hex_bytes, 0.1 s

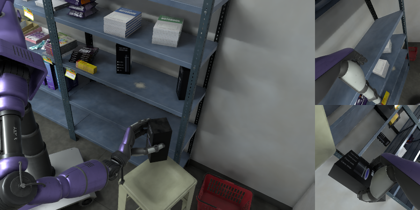R 79 1069 1003, 94 -8 32, -33 0 95, 105, tips 27 15 218, 37 145 220, 7 146 219, -21 146 213, -48 153 191. L -376 367 1598, 0 100 0, -88 0 -48, 168, tips 26 19 216, 37 -182 218, 7 -183 219, -22 -184 213, -49 -181 180. Camera 1141, 5 64 77, 100 -8 0

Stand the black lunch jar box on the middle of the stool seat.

8547057D88328007FC76D800800800800800800800800800800800800800800800800800800800800800000800800800800800800800800800800800800800800800
